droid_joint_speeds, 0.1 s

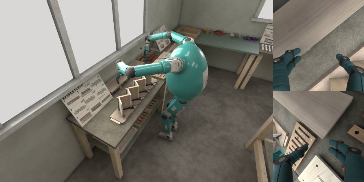R joints 87 59 -89 56 132 -75 58, 553 -285 105, -16 45 -88, 55 -70 -45, 54, tips 0 -36 145, 12 35 147, -12 35 146. L joints 82 64 -77 86 -83 68 -93, 531 249 97, 1 -18 -98, -65 -75 13, 95, tips 0 57 146, 12 -56 147, -12 -56 147. Torso joints 463. Base. Camera -262 1281 1064, 40 -65 -65, -86 -52 -1

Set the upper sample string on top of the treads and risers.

[-0.07, 0.07, 0.10, 0.05, 0.15, 0.36, 0.53, 0.57, 0.000, 0.000, 0.000, 0.000, 0.000, 0.000, 0.000, 0.000, 0.000, -0.05, 0.13, 0.05, -0.24, 0.06, -0.03, 0.15, 0.24, 0.000, 0.000, 0.000, 0.000, 0.000, 0.000, 0.000, 0.000, 0.000, 0.001, 0.000, 0.000, 0.00]
